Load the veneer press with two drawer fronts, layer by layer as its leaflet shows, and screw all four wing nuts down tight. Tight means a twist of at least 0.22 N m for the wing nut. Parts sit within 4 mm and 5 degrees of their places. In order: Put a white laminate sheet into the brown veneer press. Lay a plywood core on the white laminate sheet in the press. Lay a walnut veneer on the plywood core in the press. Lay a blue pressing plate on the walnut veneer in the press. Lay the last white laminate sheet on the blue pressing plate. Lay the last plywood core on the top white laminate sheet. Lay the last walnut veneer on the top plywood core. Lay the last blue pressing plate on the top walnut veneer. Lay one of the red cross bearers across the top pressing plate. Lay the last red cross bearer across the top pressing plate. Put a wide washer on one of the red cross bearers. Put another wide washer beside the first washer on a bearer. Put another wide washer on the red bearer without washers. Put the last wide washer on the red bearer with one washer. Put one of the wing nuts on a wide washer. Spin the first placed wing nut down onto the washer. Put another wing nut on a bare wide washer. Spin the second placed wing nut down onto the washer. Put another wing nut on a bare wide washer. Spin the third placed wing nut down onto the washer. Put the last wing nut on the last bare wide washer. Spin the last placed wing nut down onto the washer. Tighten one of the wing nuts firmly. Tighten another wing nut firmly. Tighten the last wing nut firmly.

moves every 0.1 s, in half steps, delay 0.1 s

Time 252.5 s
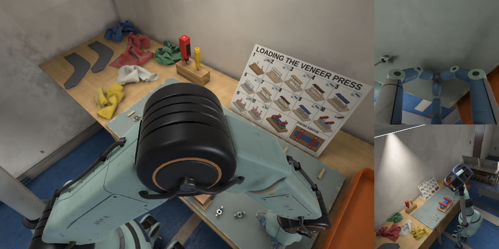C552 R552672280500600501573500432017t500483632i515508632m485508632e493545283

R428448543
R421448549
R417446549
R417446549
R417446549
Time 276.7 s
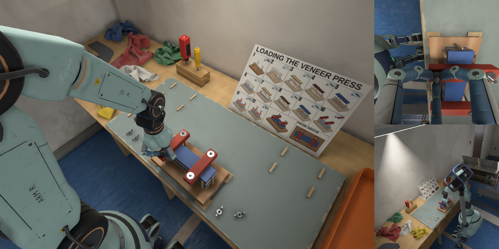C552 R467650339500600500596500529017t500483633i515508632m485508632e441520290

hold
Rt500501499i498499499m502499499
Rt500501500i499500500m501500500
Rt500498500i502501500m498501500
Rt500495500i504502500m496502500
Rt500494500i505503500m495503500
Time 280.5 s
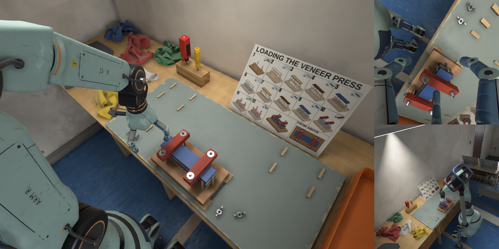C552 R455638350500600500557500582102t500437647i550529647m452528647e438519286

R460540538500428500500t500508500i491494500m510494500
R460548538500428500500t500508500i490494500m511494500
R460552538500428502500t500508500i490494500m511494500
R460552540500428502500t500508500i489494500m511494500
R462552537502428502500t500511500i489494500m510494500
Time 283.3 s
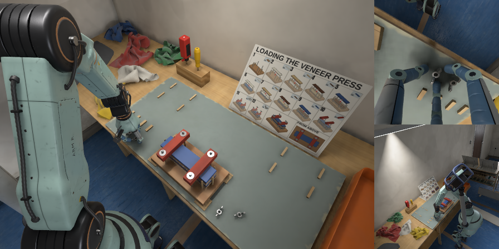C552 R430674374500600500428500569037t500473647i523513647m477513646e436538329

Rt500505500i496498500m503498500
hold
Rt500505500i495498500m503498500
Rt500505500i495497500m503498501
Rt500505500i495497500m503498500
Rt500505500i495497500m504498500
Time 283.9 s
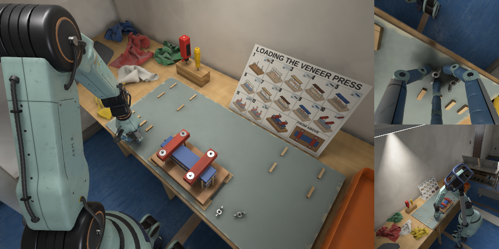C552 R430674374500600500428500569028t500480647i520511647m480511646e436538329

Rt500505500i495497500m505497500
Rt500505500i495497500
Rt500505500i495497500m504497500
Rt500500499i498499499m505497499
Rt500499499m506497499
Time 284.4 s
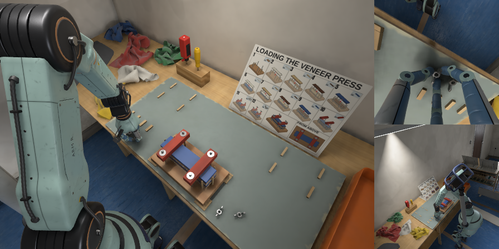C552 R430674374500600500428500569017t500486647i515509648m485509647e436537329

Rt500502499i497498499m501499499
Rt500507498i494496498m503497498
Rt500510497i492495496m505496497
Rt500508497m506495497
hold
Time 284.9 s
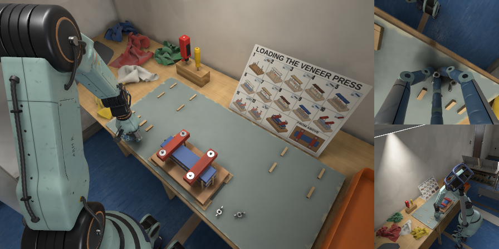C552 R430674374500600500428500569013t500486647i512508647m488508647e436538329

Ri496495498m505494497
hold
hold
R500486500
R502468500
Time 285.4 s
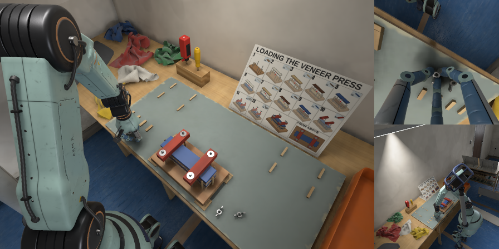C552 R430674374500600500428501569012t500486647i512508647m488508647e436538329

R509454492500504500500i496494497m504494497
R519448482500512500500
R533446468500526500500
R547444455500540500500
R556440447498550500500
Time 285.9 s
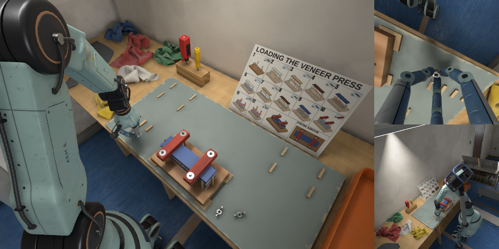C552 R434662370500600500435500576012t500486647i512507646m488508646e438530318

R559438445498552500500
R561436444498554500500
R559436443498554498500
R559438445498554498500m503493497
R558446447498552498500
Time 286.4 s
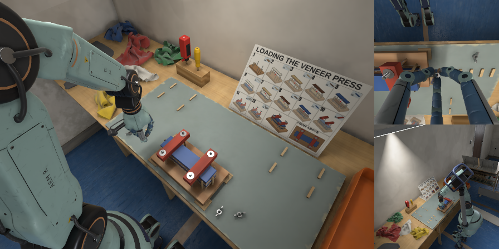C552 R450645355499600500478500598012t500486647i512507646m488508646e440521295

R554462450498548500500
R552478452498544500500
R545490457498534498500
R536498465498522498500
R521500480500512498500
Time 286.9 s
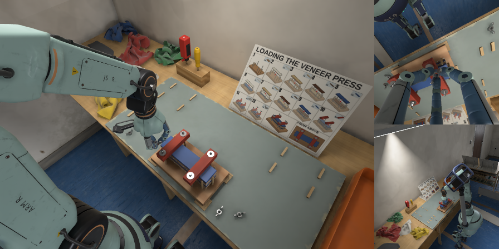C552 R464636342498600500519500598012t500486647i511507646m487507646e436519281

R507500495500504498500t500508496i497494498m503495498
hold
hold
hold
hold
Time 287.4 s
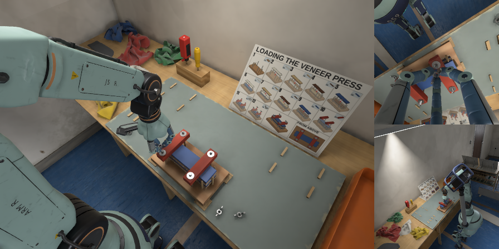C552 R467636339499600500524501597012t500486647i512507646m487507646e436518280

hold
R500514502496500501500
R500528502492502501500
R502526502
R502516502
R500508500
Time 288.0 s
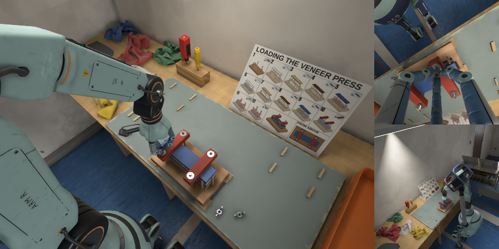C552 R467641339499600496525504597012t500486647i511507646m487507646e438519285

R498504498
R500504500
R500506500
hold
hold
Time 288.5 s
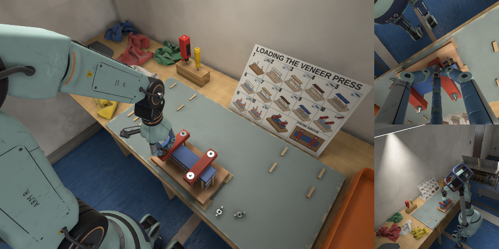C552 R467642339499600496525504597012t500486647i512507646m487507646e439520286

hold
R500504500
R500508500
R500510500
R500508500
R500506500
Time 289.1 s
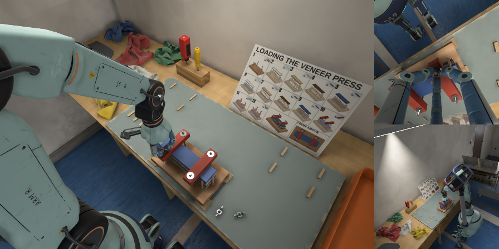C552 R467644339499600496525504597012t500486647i512507646m487507646e440520287

R500504500
hold
hold
R500500500
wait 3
R500502500504500499500t500505498i499497499m502497499
R500502500508500499500t500501500i500499500m500499500
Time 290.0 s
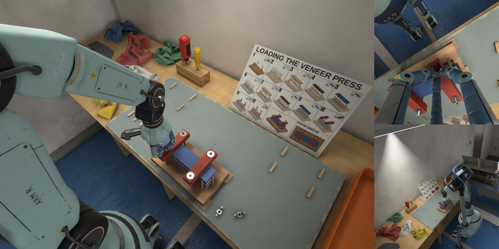C552 R467645339499600496525504597012t500485647i511507646m487507646e440520288

Rt500498500i502501500m498501500
R500502502504500499500t500496500i503502500m496502500
R501500504t500492499i507504500m493504500
R503496504t500485499i513507500m488507500
R503494504t500488499
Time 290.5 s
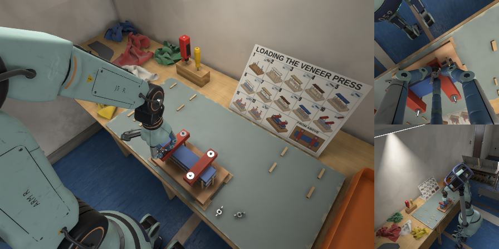C552 R467644340500600501525500597029t500476647i518511646m481511646e439519286

R501494504t500494500
R501494506m498501500
R499494508t500501500
R490496512
R481500520
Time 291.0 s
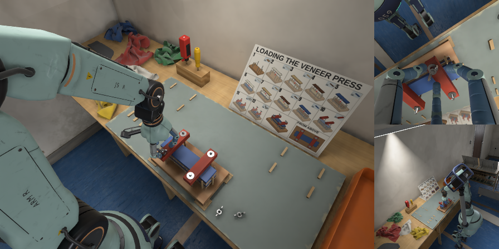C552 R467643342500600500525500597043t500470647i526515646m475515646e439519286

R483502527
R491500532
R506500532
R517500529500500500500
R528500521t500504499
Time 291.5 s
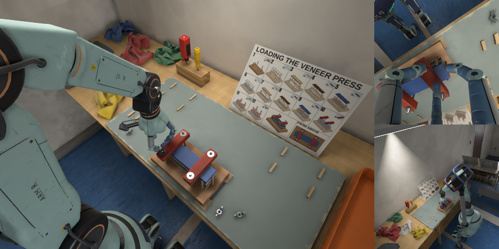C552 R465643349499600500525500597045t500467647i526515646m475515646e440520290

R534500510t500505499
R533500494t500506499
R531500480
R519500472
R508502466
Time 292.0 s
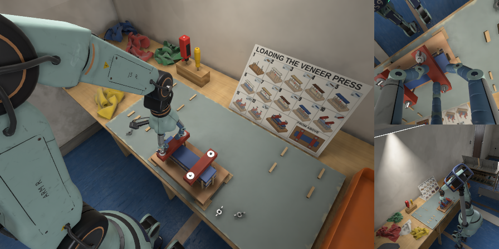C552 R473643348499600500525500597040t500474646i526515646m475515646e443521293

R494502467t500497500
R483502471t500496501
R472500479t500494501
R466500490t500493502
R467500506
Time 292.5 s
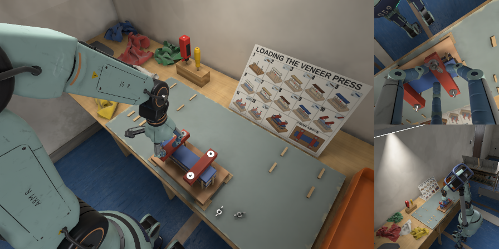C552 R469643341500600500525500597042t500472646i526515646m475515646e439520287

R471500519t500496501
R481500530
R494502534
R508502533t500502500
R519500529
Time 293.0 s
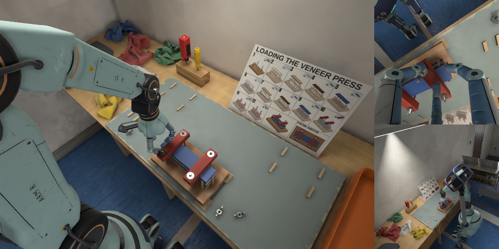C552 R465643347500600500525500597046t500466647i526515646m475515646e440520289

R528500519t500505499
R534500508t500507499
R535500494t500507498
R531500480t500505499
R519500470
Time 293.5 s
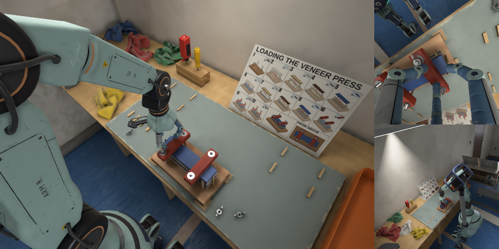C552 R472643350499600500526500597041t500473646i526515646m475515646e443521293

R508502466
R494502467t500497501
R481500471t500495501
R470500481t500493501
R464502492t500493502
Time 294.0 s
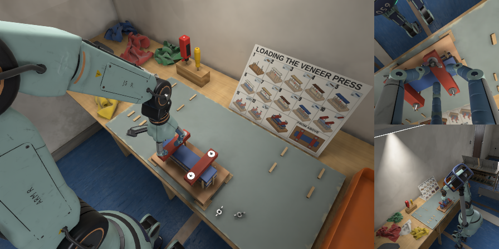C552 R471643342500600500525500597040t500475645i526515646m475515646e440520288

R467500508t500494502
R471500519t500496501
R483500529
R496500533t500501500
R508500533t500503499
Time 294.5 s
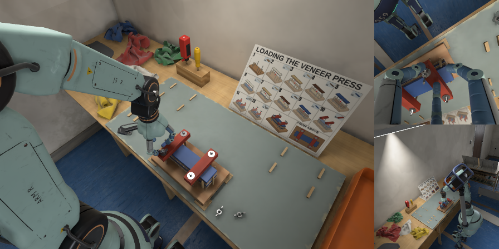C552 R464643346500600500525500597046t500465648i526515646m475515646e439520288

R517502529t500505499
R515500518
Rt500506499
hold
Rt500506498
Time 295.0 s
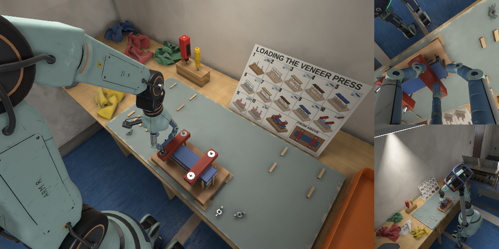C552 R467643350500600500525500597045t500468647i526515646m475515646e442521293

hold
R506500501t500505498
R519500503t500504499
R530500499
R533500490
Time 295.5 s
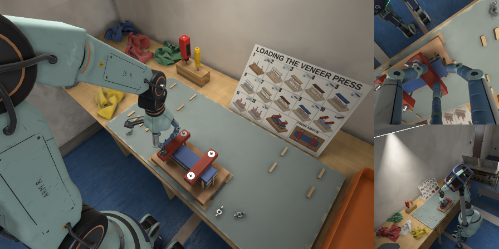C552 R469643351500600500525500597042t500472646i526515646m475515646e442521293

R526502477
R515502469t500499501
R502500465t500497501
R488500468t500495502
R481500473t500494502
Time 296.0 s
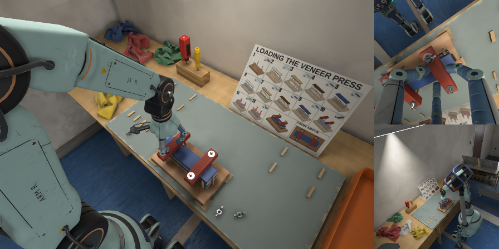C552 R473643343500600500525500597039t500477645i526515646m475515646e441520289

R485492484t500492502
R493482495t500492502
R498472500
R500470500t500496501
R500482500t500501500
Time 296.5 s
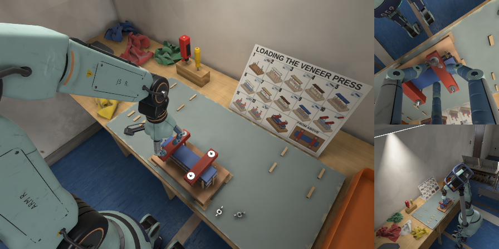C552 R471638341500600500525500597045t500468647i526515646m475515646e438519284

Rt500503499
hold
hold
R489488508500496500500t500501500i499499500m501499500
R479478518500490500500t500504499i495497499m505497499
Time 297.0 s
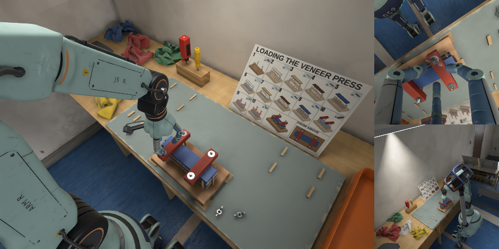C552 R471637341500600500525500597043t500470646i526515646m475515646e438519284

R461482533500478500500t500503500i497499500m502499500
R447494544500466500500t500503499i496498499m503498499
R438506552500460500500t500499500i501500500m499501500
R436518554500456502500t500502499i497498499m504498499
R436536554500454502500t500504499i494497498m506497498
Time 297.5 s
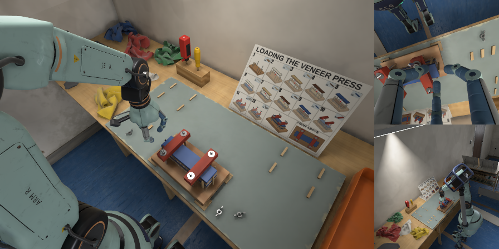C552 R458635352501600500498500600036t500473646i522513646m478513646e438519285

R434554554500454502500
R433564555500454502500t500498501i503502501m497502501
R433568557502452502500m495503502
R431570557502452502500
R431570557500452502500
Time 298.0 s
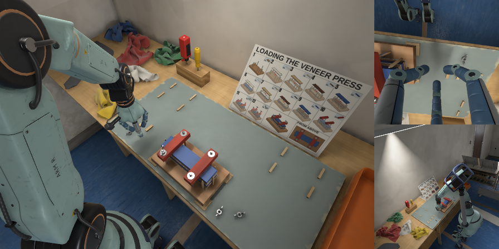C552 R440651367500600499455501590034t500474646i521513646m479513646e439524305

R436564552500456502500i501500501
R443558547502462502500
R452548539502474502500
R464536529502486502500
R482520515502494502500
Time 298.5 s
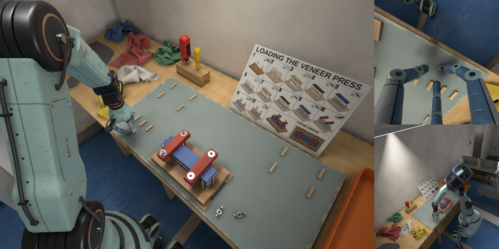C552 R424666380500600499429501570037t500473646i523513647m478513646e434535325

hold
R500500500
R500500500500500500500
hold
hold
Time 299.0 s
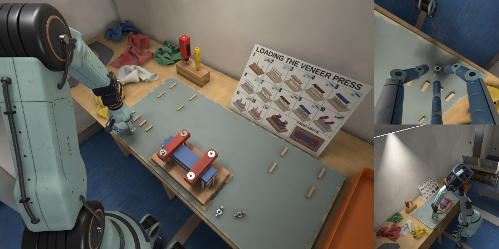C552 R423667381500600500428500569037t500473646i523513647m478513646e433537328

hold
R496516501
R494530503
R494532503
R498526500
R500514500
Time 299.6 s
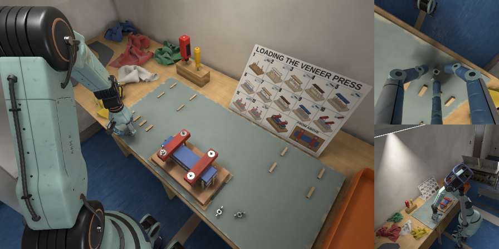C552 R422672381500600500428500569037t500473646i523513647m478513646e432539331

hold
hold
Rt500504501i495497500m503498501
hold
Rt500505500i495497500m504497500
Rt500506500i495497500m505497500
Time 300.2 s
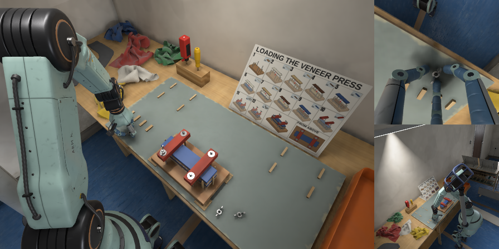C552 R422674381500600500428500569030t500477647i519511647m480512647e432540333

Rt500506500i495497500m505497500
Rt500506500i495497500m505497500
Rt500506500i495497500m505497500
Rt500506500i495497500m505497500
Rt500501499i499499499m506497499
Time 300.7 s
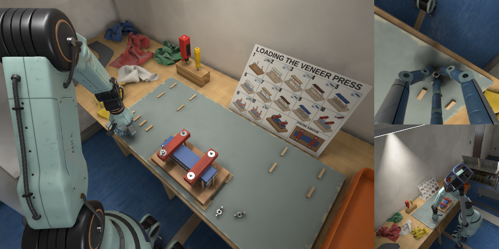C552 R422674381500600500428500569016t500484647i513508647m486508647e432540333

R500502500m506496499
Rm507495499
Rt500505498i496498498m503497498
Rt500509497i491495496m507495495
hold
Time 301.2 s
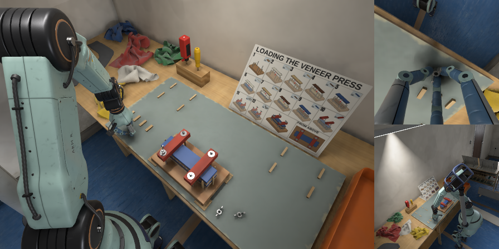C552 R422674382500600500428500569013t500484647i513507647m489507648e432540332

Rm508495495
hold
hold
R502484500i493494496
R506468497500502500500
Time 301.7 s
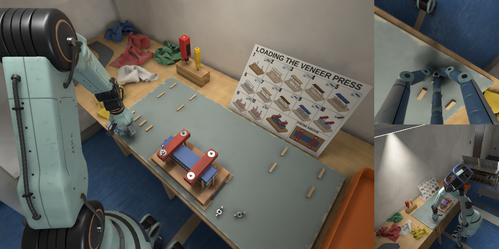C552 R422674381500600500428500569011t500485647i511507647m490507647e432540333

R517460493500506500500
R532458488500512500500
R554454482500526500500
R572452473500538500500
R582450469500544500500
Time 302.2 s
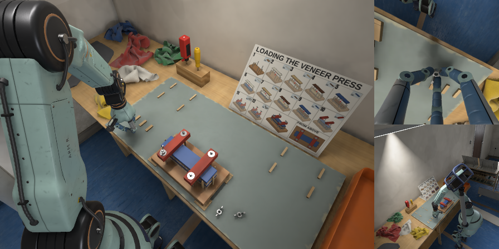C552 R429664379500600500436500577011t500485647i512507647m490507647e435534324

R584448469498548498500
R586448469498548498500
R586448469500548498500
R588446468500550498500
R586448469498548498500m506494496
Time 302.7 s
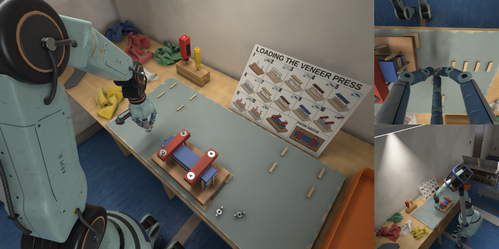C552 R452650370499600500474499597011t500485647i512507647m490507647e442526308

R584450471498548500500
R584452471500546500500
R580466472500544498500
R574482473498540498500i494494496m507495496
R561494477498528498500
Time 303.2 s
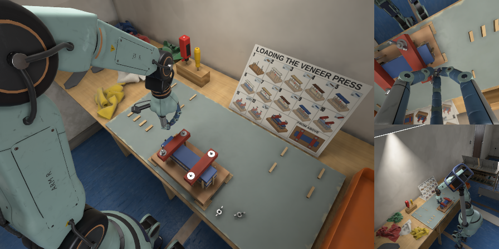C552 R475637362499600501517499598011t500485647i511507647m489507647e445523298

R548498483500516498500
R527500491
hold
R500500500
hold
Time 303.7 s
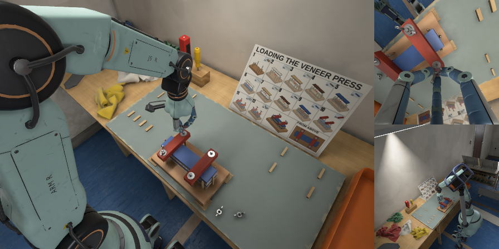C552 R485636358499600501532500595011t500485647i512507646m489507647e447524298

hold
hold
hold
R500514502496500501500
R503528504492502499500
R505526503
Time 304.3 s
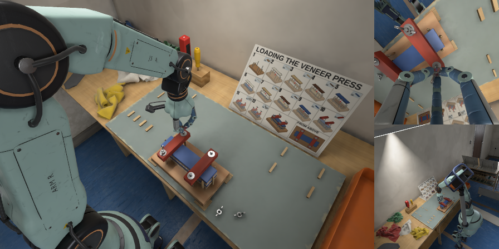C552 R485638358499600498532502595011t500485647i512507646m489507647e447524299

R502516502
R500508498
R500506498t500508496i494494497m506495497
R500506500
hold
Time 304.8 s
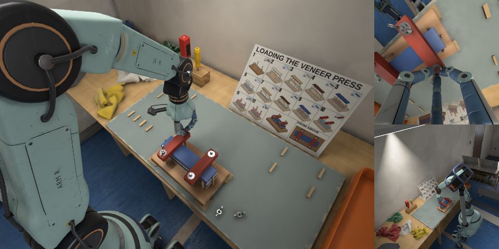C552 R486642358500600497532503595011t500485647i512507647m489507647e449526302

R500502500
R500502500
hold
hold
R500504500
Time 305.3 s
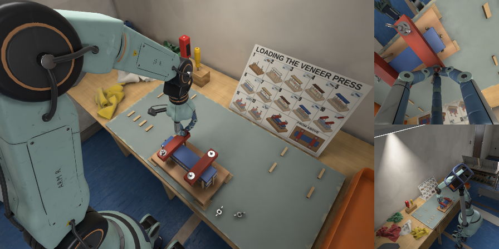C552 R486642358500600497532503595011t500485647i512507647m489507647e450526303

R500508500
R500510500
R500508500
R500506500
R500504500
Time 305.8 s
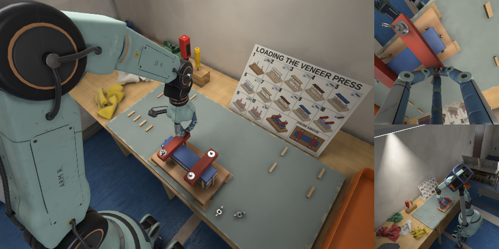C552 R486644358500600497532503595011t500485647i512507647m489507647e450526303

hold
hold
R502502500504500499500t500504498i497497498m503498498
R502502500506500501500t500501500i499500500m501500500
Rt500498500i502501500m498501500
R500500502502500500500t500496500i504502500m496502500
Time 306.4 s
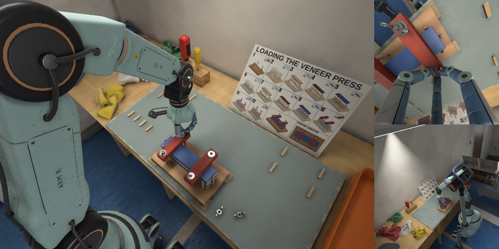C552 R486644358499600500532501595013t500483648i513507647m489508647e450526303

R501498504t500490499i509505499m489506499
R501496504t500484499i513508500m485508500
R501496504t500490499i510506500m488506500
R501496506t500496500m494503500
R501496506t500501500
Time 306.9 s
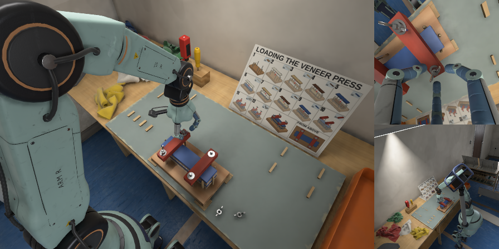C552 R486644359500600500532500595043t500469646i525514647m475515647e450526303

R499496506
R490496512
R481498520
R485500527
R494502534
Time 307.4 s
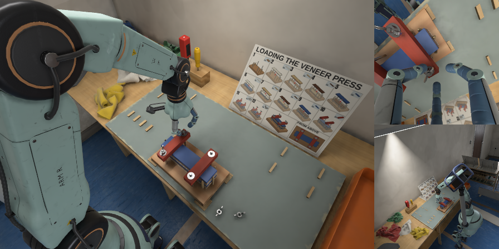C552 R483643363500600500532500595043t500470647i526515647m475515646e450526304

R508500533
R519500529
R529502517t500504499
R534502506t500505499
R535500494t500505499
